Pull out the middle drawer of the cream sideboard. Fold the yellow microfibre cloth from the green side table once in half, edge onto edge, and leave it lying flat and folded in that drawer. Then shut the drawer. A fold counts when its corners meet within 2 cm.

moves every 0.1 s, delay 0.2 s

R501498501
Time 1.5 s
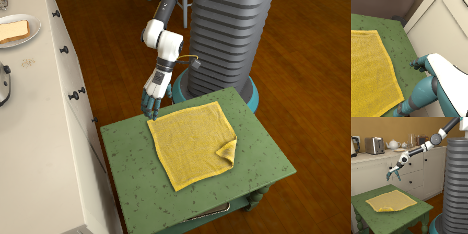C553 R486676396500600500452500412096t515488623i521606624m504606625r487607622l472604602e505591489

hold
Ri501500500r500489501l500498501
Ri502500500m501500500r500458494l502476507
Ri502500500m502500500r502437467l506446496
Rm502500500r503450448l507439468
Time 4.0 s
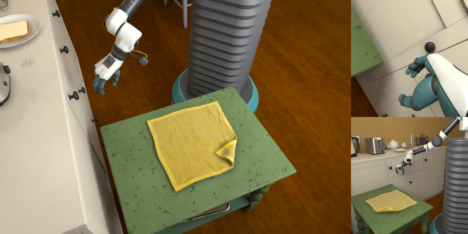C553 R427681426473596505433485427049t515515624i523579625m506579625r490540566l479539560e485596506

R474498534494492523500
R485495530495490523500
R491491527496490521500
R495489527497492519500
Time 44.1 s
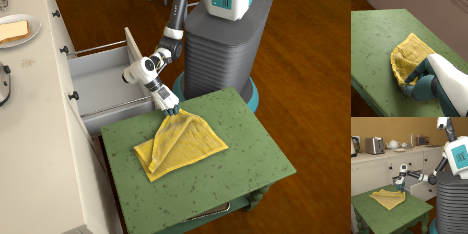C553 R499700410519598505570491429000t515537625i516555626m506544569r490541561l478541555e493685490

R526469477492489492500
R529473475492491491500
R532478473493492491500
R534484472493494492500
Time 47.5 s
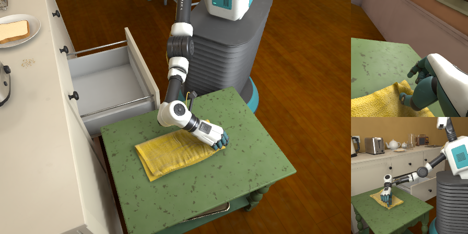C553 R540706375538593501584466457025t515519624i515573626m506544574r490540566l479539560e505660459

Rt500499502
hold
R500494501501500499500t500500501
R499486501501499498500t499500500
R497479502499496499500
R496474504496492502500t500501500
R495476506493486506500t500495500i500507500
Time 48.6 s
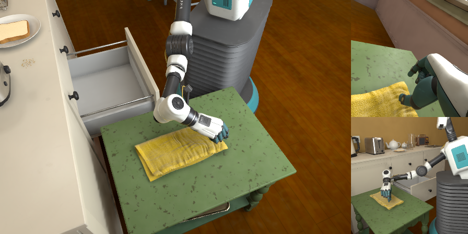C553 R537696377531595499593470477031t515515625i515579626m506544574r490540566l479539560e504656456

R494497511489476510500
R494497511490477509500
R494497510492478508500
R495498509493482507500
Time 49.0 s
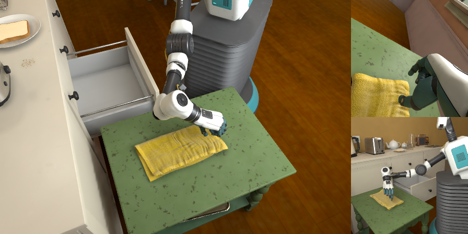C553 R534695380520598491598481512032t515514625i515579626m506544574r490540566l479539560e504653455

R496498507495486505500
R498499505497491503500
hold
hold
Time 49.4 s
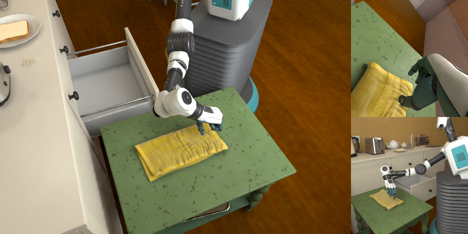C553 R532694383514598486593491535032t515514625i515579626m506544574r490540566l479539560e505652454

hold
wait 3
R500498502
hold
hold
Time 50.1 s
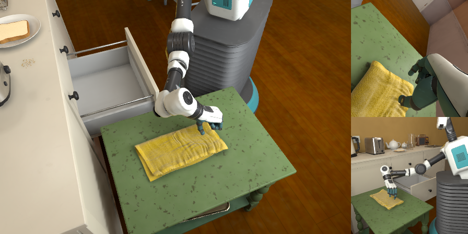C553 R532694383514598486593492537032t515514625i515579626m506544574r490540566l479539560e505652454

hold
R498507502499498501500
R496515502499496503500
R496520502499496503500
R498519501499496503500
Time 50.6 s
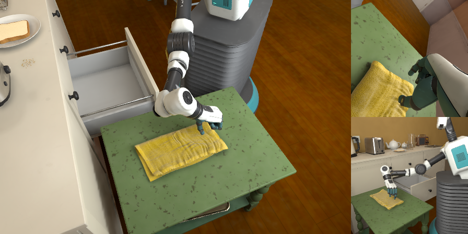C553 R531696383513598486592493538032t515514625i515579626m506544574r490540566l479539560e505652454

R501518502499497503500
R502517502499499503500
R504515502499500502500
R503513502
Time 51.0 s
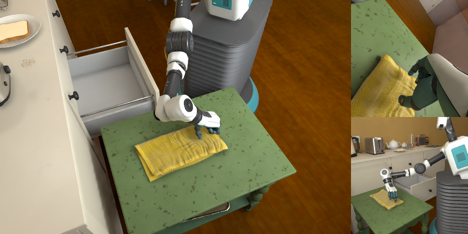C553 R530704383510598486590497543032t515514625i515579626m506544574r490540566l479539560e504651453

R503507502
hold
R501501502
hold
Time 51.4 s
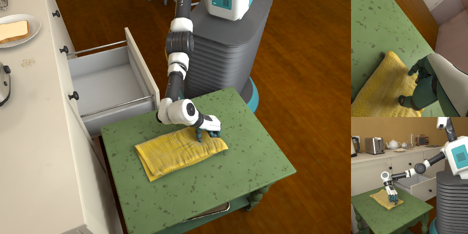C553 R531708383508598485590499543033t515514625i515579626m506544574r490540566l479539560e504651453

Rt501501499
Rt500507500i499495500
Rt500506500
Ri500494500
Rt501505500i501494500
Ri501493500
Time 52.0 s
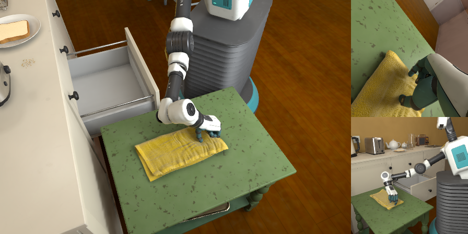C553 R531708383508598484590499543028t514517625i514576626m506544574r490540566l479539560e504651453

Rt501505500i500494500
Rt501505500i500493500
Rt501506500i500493500
Rt501506500i501493500
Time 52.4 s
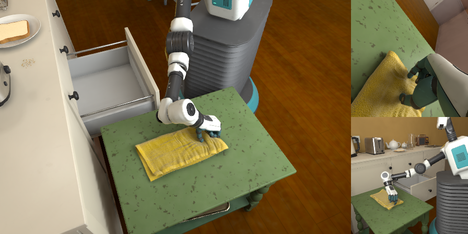C553 R531708383508598484590499543023t514519625i515570626m506544574r490540566l479539560e504651453

Rt501507499i501492499
Rt501507499i501492499
Rt501507500i501493500
Ri500495500
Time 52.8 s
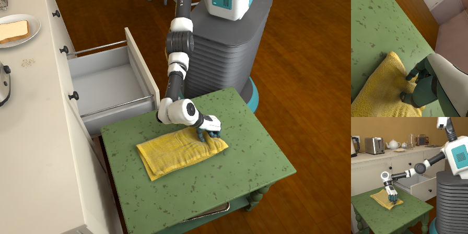C553 R531708383508598484590499543015t514523625i516562626m506544574r490540566l479539560e504651453

Rt501506500i501494500
Rt501508499i501493499
Rt501508499i501493499
Rt501508499i501493498
